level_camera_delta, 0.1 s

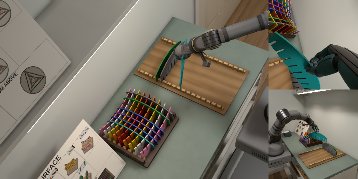R 35 1211 946, 1 94 33, -99 -5 15, 0, tips 12 33 104, 17 45 106, 3 46 105. Base. Camera 1453, -11 83 55, 99 14 0

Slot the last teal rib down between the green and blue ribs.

R470501474500478500501t501511496i500492497m500497499 B500500500
